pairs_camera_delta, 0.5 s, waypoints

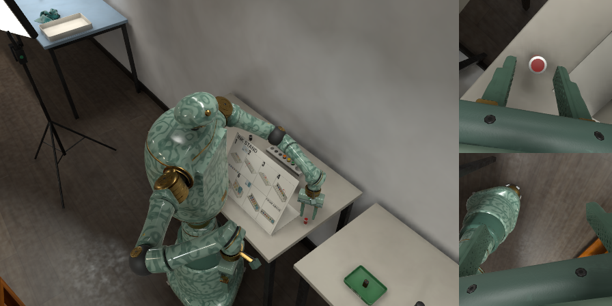R 9 387 1282, 3 72 70, -34 66 -67, 110. L 359 284 1823, -6 87 49, -93 -23 29, 44. Base. Camera 1541, -3 -72 -70

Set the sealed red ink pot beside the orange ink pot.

R: position x=+0 y=+0 z=+0 | L: position x=-2 y=+15 z=+17 | base forward=+0 left=+0 turn_left=+0.0
